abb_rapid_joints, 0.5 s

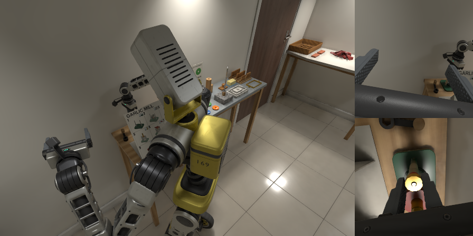R joints 97 39 -117 74 102 -70 143, 533 -272 130, 0 0 -100, 93 -36 0, 26. L joints 18 31 28 143 -104 76 -6, 396 219 439, 79 -62 -7, -62 -78 -8, 110. Torso joints 479. Base. Camera -168 489 898, 33 -70 -63, -91 -41 -3
T_ROB_R: MoveAbsJ [96.8,39.3,-116.6,74.1,101.6,-70.4,142.9], vmax, fine, tool0;
T_ROB_R: g_MoveTo 25.7;
T_ROB_L: MoveAbsJ [18.4,31.2,27.5,142.8,-103.5,76.4,-5.7], vmax, fine, tool0;
T_ROB_L: g_MoveTo 110.0;
Set_torso [478.9];
Set_base [0.0,0.0,0.0];

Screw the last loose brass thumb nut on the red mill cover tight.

T_ROB_R: MoveAbsJ [96.7,39.2,-116.5,73.7,101.7,-70.5,152.1], vmax, fine, tool0;
T_ROB_R: g_MoveTo 19.7;
